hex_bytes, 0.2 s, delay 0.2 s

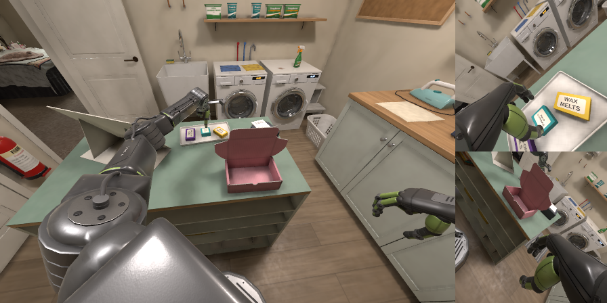R 424 400 152, 1 100 -1, -51 2 86, 49, tips 15 15 125, 24 79 125, 6 79 125, -10 40 66, -22 39 59. L -120 478 734, -5 100 2, 4 2 -100, 59, tips 15 -12 125, 23 -86 126, 6 -87 125, -10 -40 64, -21 -39 58. Base. Head 37 44. Camera 1417, 0 70 72, 100 0 0

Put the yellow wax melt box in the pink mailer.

8008008008008008007BB80080080080080080080080080080080080080080080088A7F27F384479E96C412800800800800800800800800800800800800800800800800800800800800
